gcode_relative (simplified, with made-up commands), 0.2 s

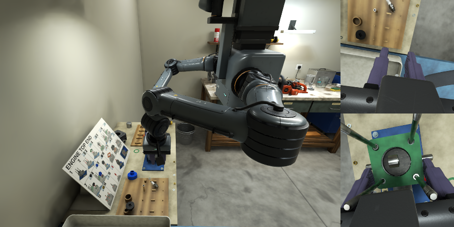R 455 -25 125, 0 50 -87, 100 0 0, 81. L 400 325 303, 0 -26 -97, -100 1 0, 30. Base. Camera 354 830 772, 0 -89 -46, -100 0 0

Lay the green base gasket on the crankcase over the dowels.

T1 G91 G1 X0.0 Y0.0 Z0.0 A0.0 B0.0 C0.0 S92.0
